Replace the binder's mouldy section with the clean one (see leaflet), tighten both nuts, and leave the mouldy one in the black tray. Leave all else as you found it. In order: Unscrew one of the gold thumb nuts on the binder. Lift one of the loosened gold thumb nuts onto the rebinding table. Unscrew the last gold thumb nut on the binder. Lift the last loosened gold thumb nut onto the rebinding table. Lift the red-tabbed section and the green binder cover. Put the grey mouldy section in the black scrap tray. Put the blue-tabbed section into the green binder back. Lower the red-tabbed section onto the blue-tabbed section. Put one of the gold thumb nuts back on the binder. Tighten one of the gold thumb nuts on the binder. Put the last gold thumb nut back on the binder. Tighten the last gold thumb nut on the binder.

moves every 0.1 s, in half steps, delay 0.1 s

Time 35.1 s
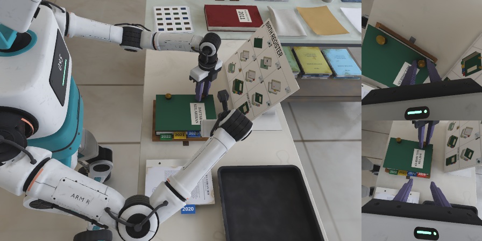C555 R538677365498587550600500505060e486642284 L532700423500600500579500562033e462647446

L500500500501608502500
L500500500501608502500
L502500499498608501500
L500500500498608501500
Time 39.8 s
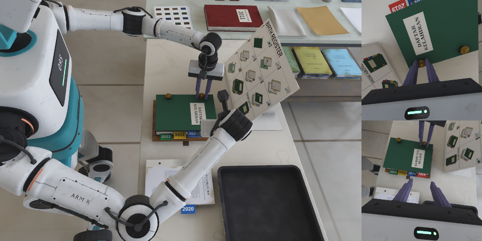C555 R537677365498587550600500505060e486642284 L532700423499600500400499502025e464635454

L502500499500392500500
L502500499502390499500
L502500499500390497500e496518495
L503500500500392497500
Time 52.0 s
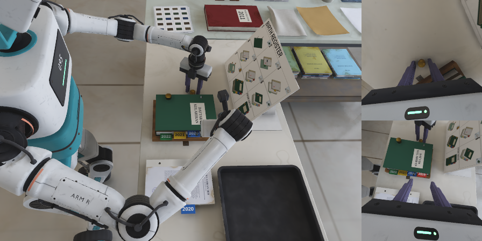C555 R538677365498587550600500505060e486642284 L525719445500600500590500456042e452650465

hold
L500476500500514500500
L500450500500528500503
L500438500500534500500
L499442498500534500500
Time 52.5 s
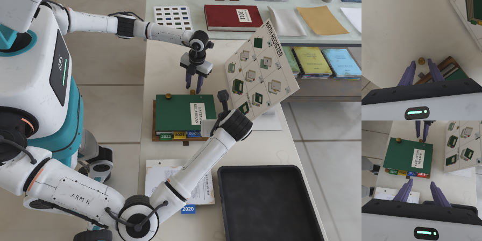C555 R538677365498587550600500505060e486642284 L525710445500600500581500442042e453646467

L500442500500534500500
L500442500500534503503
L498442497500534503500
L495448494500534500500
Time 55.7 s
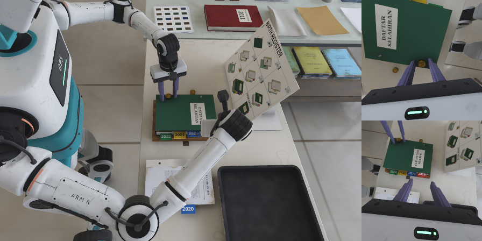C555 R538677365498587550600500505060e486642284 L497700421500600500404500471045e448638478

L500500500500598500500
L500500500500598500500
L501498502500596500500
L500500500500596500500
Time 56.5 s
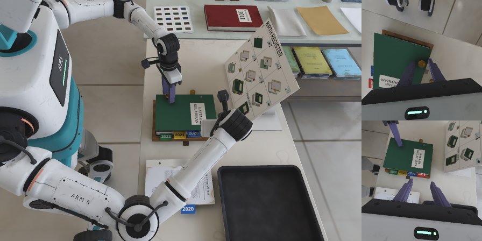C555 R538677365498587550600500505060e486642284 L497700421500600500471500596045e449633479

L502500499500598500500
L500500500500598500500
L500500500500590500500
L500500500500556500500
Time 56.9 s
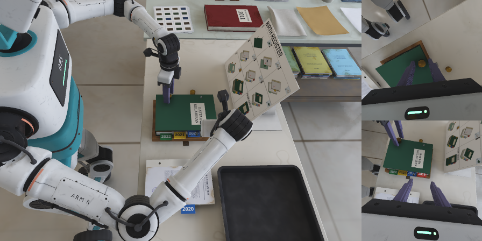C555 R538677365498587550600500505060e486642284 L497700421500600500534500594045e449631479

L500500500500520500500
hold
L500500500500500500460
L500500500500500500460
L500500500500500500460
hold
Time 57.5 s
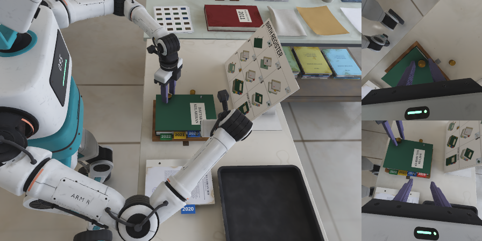C555 R538677365498587550600500505060e486642284 L497700421500600500550500587045e449631479

L500500500500498500460
L500500500500498500475
L500500500500492500500
L500500500500456500500
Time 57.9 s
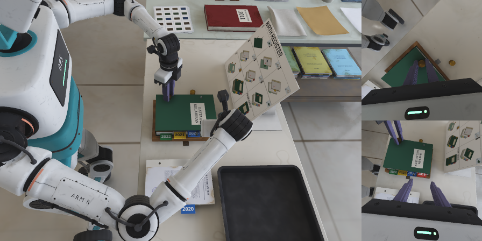C555 R538677365498587550600500505060e486642284 L497700421500600500549500587025e449631479

L500498500500416500500
L500498500500398500500
L500498500500394500500
L500498500500394500500
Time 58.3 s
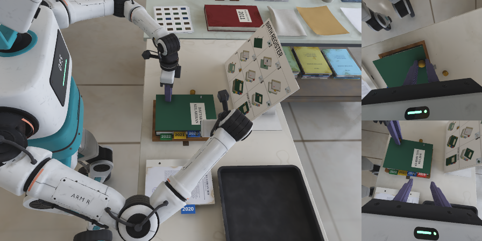C555 R538677365498587550600500505060e486642284 L497700421500600500500500600025e449632479

L500498500500394500500
L502498499500394500500
L502498499500394500500
L502498499502394499500
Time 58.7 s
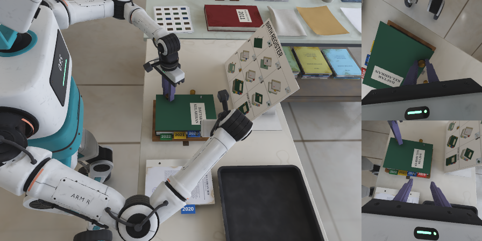C555 R538677365498587550600500505060e486642284 L497700421500600500428500569025e448635478

L502498499502392499500
L502498499499392498500
L502498499499394498500
L502498499499394498500
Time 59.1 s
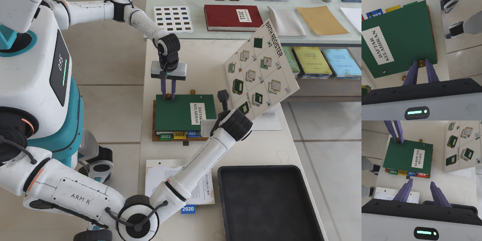C555 R538677365498587550600500505060e486642284 L497700421500600500400500496025e448637478

L502498499500394497500
L502498499502394499500
L502498499502394499500
L502498499500394497500
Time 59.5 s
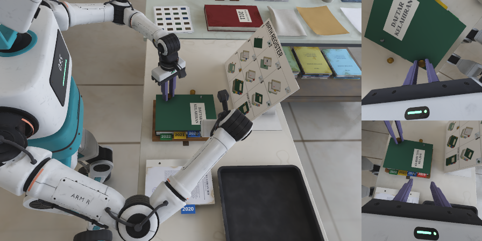C555 R538677365498587550600500505060e486642284 L497700421499600500441500419025e448641477

L502498499500394497500
L502498499500394497500
L502498499500394500500
L502498499500394500500
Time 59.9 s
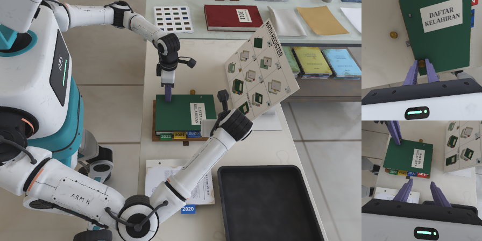C555 R538677365498587550600500505060e486642284 L497700421500600500517500401025e447644476

L502498499502394499500
L502498499502394499500e499508496
L502498499502394499500e502498499
L502498499502394499500
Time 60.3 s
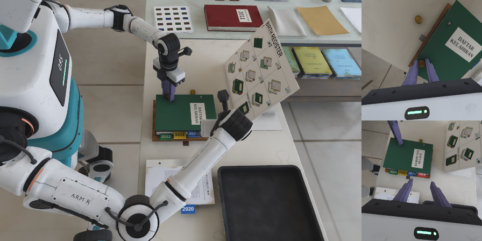C555 R538677365498587550600500505060e486642284 L497700421500600500577500436025e446646475

L502498499500394500500
L502498499499394498500
L502498499499402498510
L502498499500438500508
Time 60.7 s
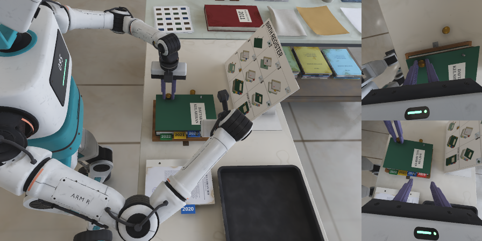C555 R538677365498587550600500505060e486642284 L497700421500600500599500510025e446648474

hold
hold
hold
L498502501500500500500
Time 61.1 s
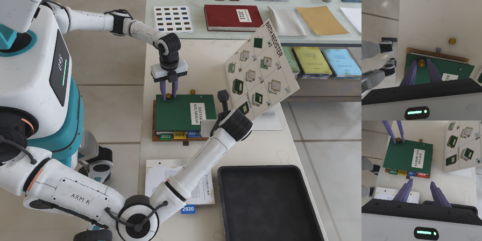C555 R538677365498587550600500505060e486642284 L497700421500600500593500537033e446650473

hold
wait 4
L500500500500546500500
L500500500500592500500
L500498500500606500500
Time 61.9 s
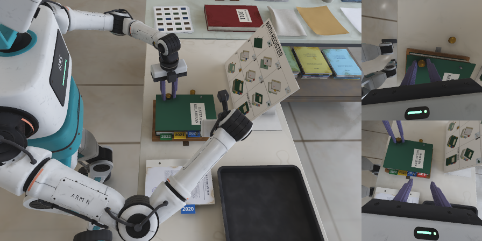C555 R538677365498587550600500505060e486642284 L497700421500600500597500524033e446649474

L500500500500608500500
L500500500500608500500
L500500500500608500500
L500500500500608500500
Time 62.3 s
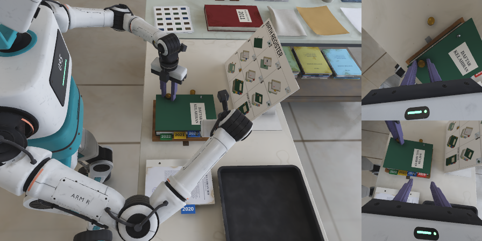C555 R538677365498587550600500505060e486642284 L497700421500600500579500438033e447644476

L500500500500608500500
L500500500498608501500
L500500500500608500500
L500498500500608500500
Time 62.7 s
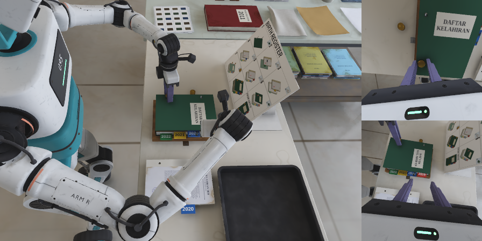C555 R538677365498587550600500505060e486642284 L497700421500600500519500402033e447641477

L500498500500608500500
L501500502500608500500
L500500500500608500500
L500500500501608502500
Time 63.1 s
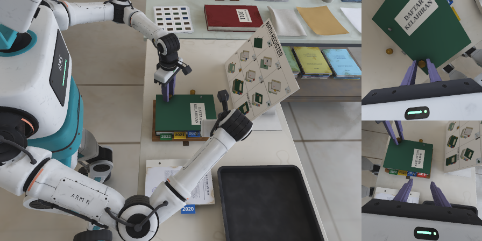C555 R538677365498587550600500505060e486642284 L497700421500600500441500419033e448638478

L500500500500608503500
L500500500498608501500
L500500500500608500500
L498500501500608500500
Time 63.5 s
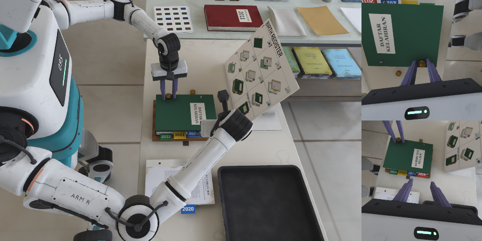C555 R538677365498587550600500505060e486642284 L497700421500600500401500487033e448635478

L500500500500608500500
L500500500500608500500
L500500500501608502500
L500500500501608502500
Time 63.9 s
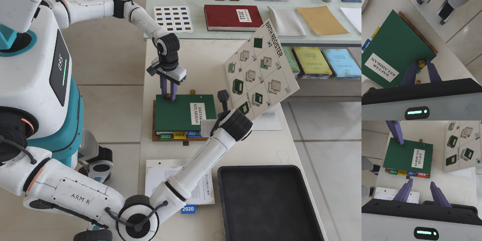C555 R538677365498587550600500505060e486642284 L497700421500600500430500571033e449632479

L500500500500608500500
L500500500500608500500
L500500500500608500500
L500500500500608500500
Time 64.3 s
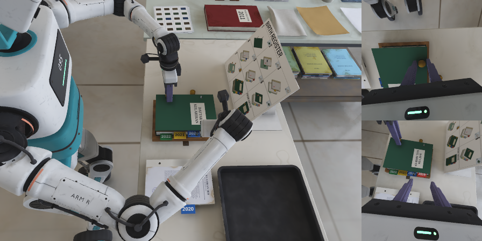C555 R538677365498587550600500505060e486642284 L497700421500600500494500600033e449631479

L500498500501602502500
L500500500501564502500
L500500500500522500500
hold
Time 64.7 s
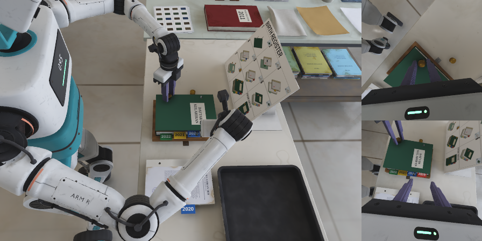C555 R538677365498587550600500505060e486642284 L497700421500600500559500581033e449629479

L500500500500500500487
hold
hold
hold
hold
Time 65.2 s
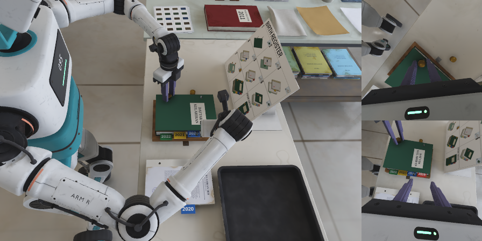C555 R538677365498587550600500505060e486642284 L497700421500600500559500581030e449629479

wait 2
L500500500500498500492
hold
L500500500500500500500
hold
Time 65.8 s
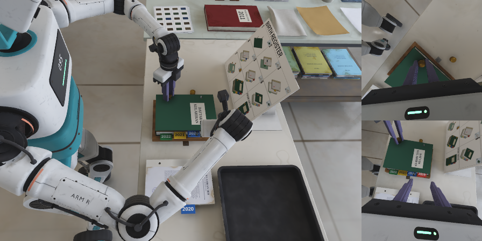C555 R538677365498587550600500505060e486642284 L497700421500600500559500581026e449629479

L500500500500494500500
L500500500500456500500
L500500500500414500500
L500500500500394500500
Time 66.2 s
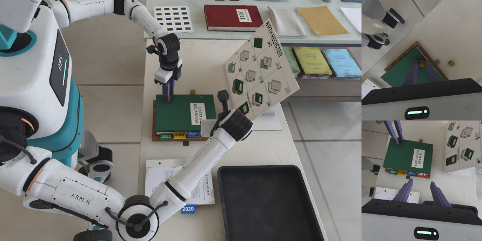C555 R538677365498587550600500505060e486642284 L497700421500600500539500592026e449630479

L500500500500392500500
L500500500500392500500
L500500500500392500500
L500500500502392499500
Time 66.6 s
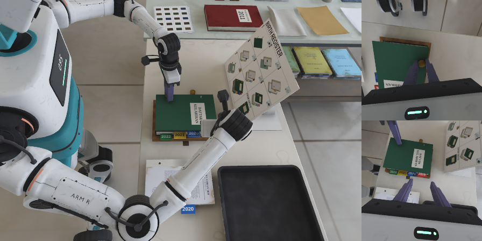C555 R538677365498587550600500505060e486642284 L497700421500600500460500591026e449632479

L500500500502392499500
L502500499499392498500
L500500497499392498500
L500500497499392498500
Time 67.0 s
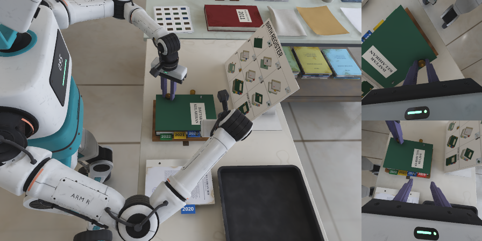C555 R538677365498587550600500505060e486642284 L497700421500600500406500533026e448634478

L502500499499392498500
L502500499499390498500
L502500499499390498500e499506498
L502500499500392497500
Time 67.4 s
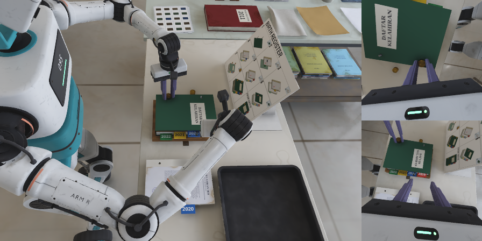C555 R538677365498587550600500505060e486642284 L497700421499600500417499445026e448637478

L502500499500392497500
L502500499502392499500
L502500499502392499500
L502500499500392497500
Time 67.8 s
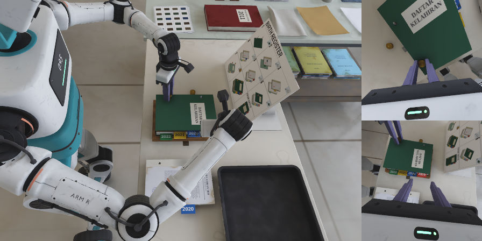C555 R538677365498587550600500505060e485642284 L497700421499600500473500404026e448639477

L502500499500392497500
L502502499500392500500
L502502499500392500500
L502502499500392500500
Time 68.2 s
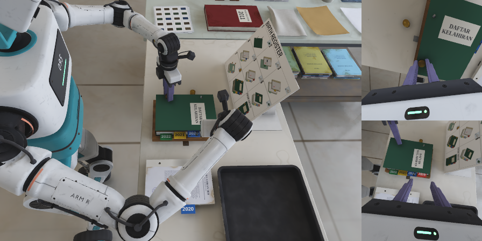C555 R537677365498587550600500505060e486642284 L497700421500600500552500414026e447642477

L502502499502392499500
L502502499502392499500
L502502499499392498500
L502502499499392498500
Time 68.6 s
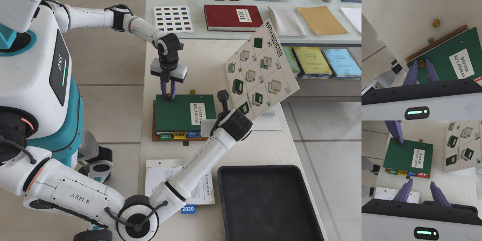C555 R538677365498587550600500505060e485642284 L497700421500600500599500489026e446647475

L502502499500398500510
L502502499500436500508
hold
L500502500500498500500
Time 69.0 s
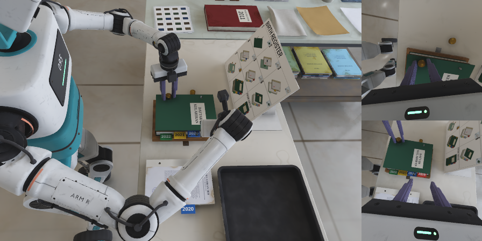C555 R538677365498587550600500505060e485642284 L497700421500600500593500537036e446649473

hold
hold
hold
hold
L500500500500544500500
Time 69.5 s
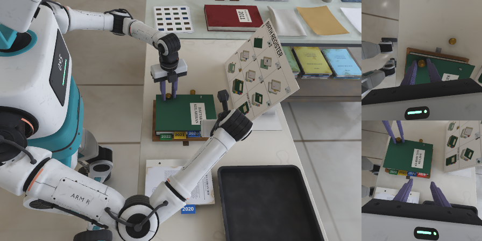C555 R538677365498587550600500505060e486642284 L497700421500600500593500537034e446649473

L500500500500590500500
L500498500500608500500
L500498500500608500500
L498500501500608500500
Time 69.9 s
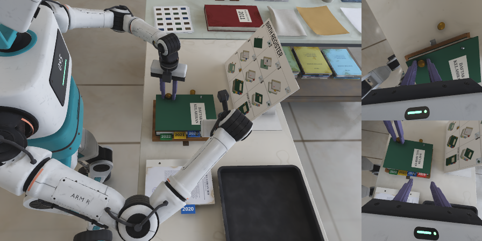C555 R538677365498587550600500505060e486642284 L497700421500600500594500465034e447645475

L500500500500608500500
L500500500500608500500
L501500502500608500500
L500500500498608501500
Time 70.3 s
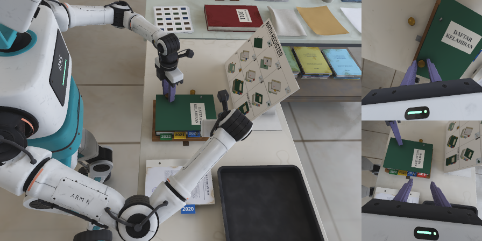C555 R538677365498587550600500505060e486642284 L497700421500600500538500408034e447642477

L500500500498608501500
L500500500500608500500
L500500500500608500500
L500500500500608500500
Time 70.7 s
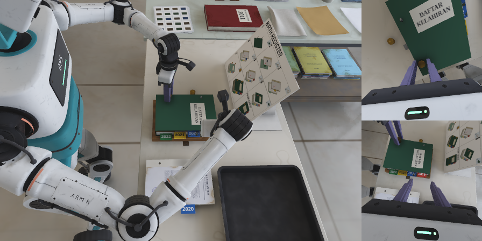C555 R538677365498587550600500505060e486642284 L497700421500600500459500409034e448638478

L500500500500608500500
L500500500500608500500
L500500500500608500500
L500500500500608500500
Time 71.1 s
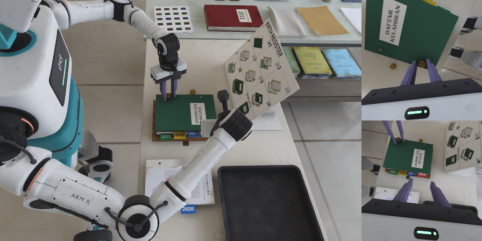C555 R538677365498587550600500505060e486642284 L497700421500600500409500458034e448636478

L500500500501608502500
L500500500501608502500
L500498500500608500500
L501500502500608500500
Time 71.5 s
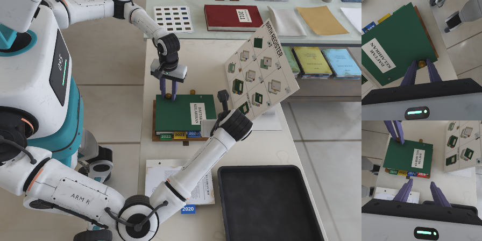C555 R538677365498587550600500505060e485642284 L497700421500600500407500538034e449634478

L500500500500608503500
L500500500500608503500
L500500500500608500500
L500500500500608500500
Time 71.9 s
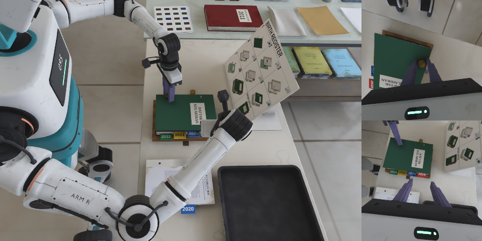C555 R538677365498587550600500505060e486642284 L497700421500600500474500596034e449631479

L500500500500608500500
L500500500500608500500
L500500500500602500500
L500500500500564500500
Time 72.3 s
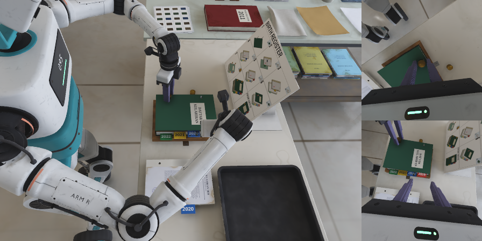C555 R538677365498587550600500505060e486642284 L497700421500600500543500590034e449630479

hold
hold
L500500500500500500487
hold
hold
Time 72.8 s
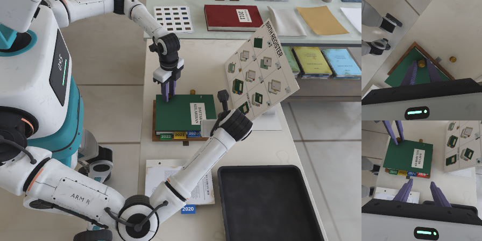C555 R538677365498587550600500505060e486642284 L497700421500600500559500581034e449629479

hold
hold
hold
L500500500500500500493
hold
L500500500500500500504
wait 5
L500500500500454500500
L500500500500408500500
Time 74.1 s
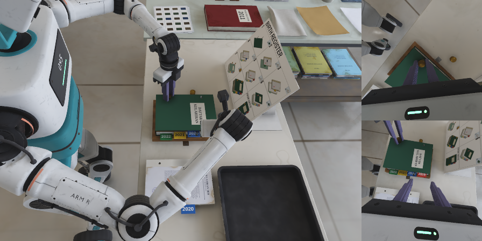C555 R538677365498587550600500505060e486642284 L497700421500600500559500581025e449629479

L500500500500394500500
L500500500500392500500
L500500500500392500500
L500500500500392500500
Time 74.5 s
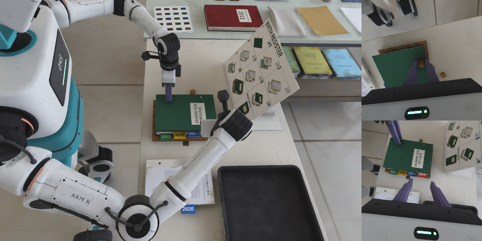C555 R538677365498587550600500505060e486642284 L497700421500600500479500598025e449632479

L500500500500392500500
L499500498500392500500
L499500498500392500500
L500500497500392500500
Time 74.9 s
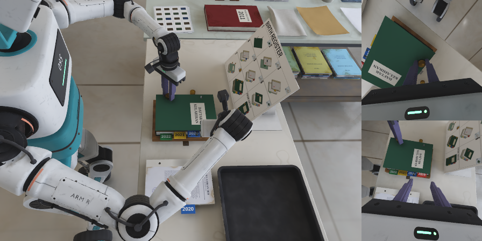C555 R538677365498587550600500505060e486642284 L497700421500600500420500560025e448633479

L500500497500392500500
L500500497500392500500
L502500499499392498500
L502500499499392498500e498502501
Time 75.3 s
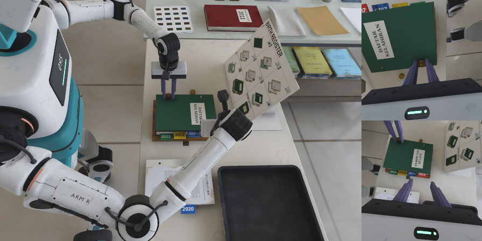C555 R538677365498587550600500505060e486642284 L497700421499600500404500473025e448636478

L502500499500390497500
L502500499502390499500
L503500498500392500500
L503500498499392498500
